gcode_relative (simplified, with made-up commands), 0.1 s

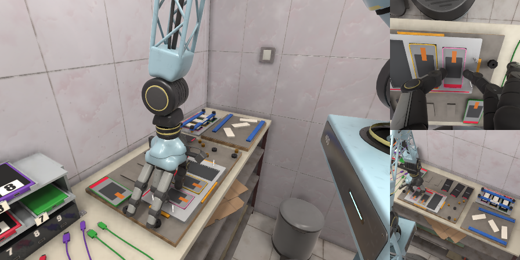R 527 35 50, 0 0 -100, 17 98 0, 36, tips 0 -31 176, 30 117 163, 0 29 178, -30 121 160. Camera 309 418 447, 33 -84 -43, -93 -37 1

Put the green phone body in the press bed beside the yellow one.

G91 G1 X0.0 Y0.0 Z0.0 A0.0 B0.0 C0.0 S39.0
